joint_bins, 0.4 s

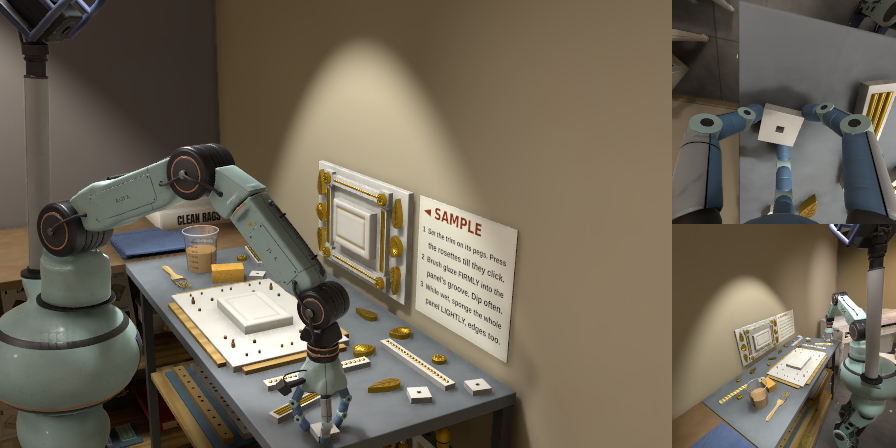R joints 57 57 74 5 46 -131, 327 -515 15, 0 1 -100, 33 94 1, 49, tips 0 -33 146, 27 15 146, -29 16 146. Torso joints 316. Base. Camera -226 -1560 755, 47 84 -27, 88 -48 1

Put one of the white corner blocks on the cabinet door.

128 127 128 128 129 128 61 128 128 128 129 128 129 128 128 128 128 128 128 128
